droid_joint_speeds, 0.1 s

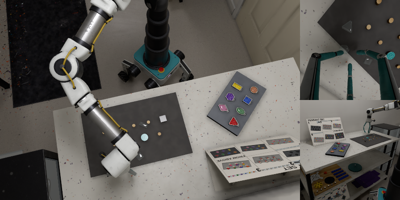R joints 18 78 -33 80 81 -74 -76, 410 -700 53, 0 1 -100, 30 95 1, 51, tips 0 -32 199, 28 16 199, -27 16 200. Torso joints 449. Base. Camera 544 -661 1242, -21 22 -95, 74 67 -1

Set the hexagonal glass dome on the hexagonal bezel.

[0.01, -0.04, 0.01, -0.17, 0.01, 0.01, -0.15, 0.71, 0.000, 0.000, 0.000, 0.000, 0.000, 0.000, 0.000, 0.000, 0.000, 0.000, 0.000, 0.000, 0.00]
